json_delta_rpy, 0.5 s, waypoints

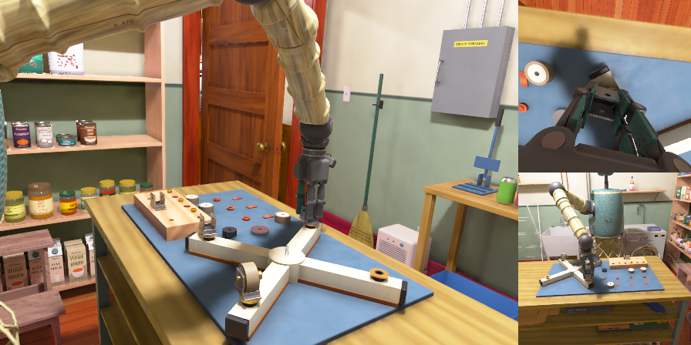R 867 -182 100, 1 0 -100, -18 -98 0, 35. Base. Camera 205 -921 449, 54 81 -25, 84 -54 5

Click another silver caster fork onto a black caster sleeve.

{"arm": {"position": {"x": -0.3, "y": -0.2, "z": 5.6}, "rotation": {"roll": 0.2, "pitch": 0.0, "yaw": 0.0}, "grip": 0.00}}
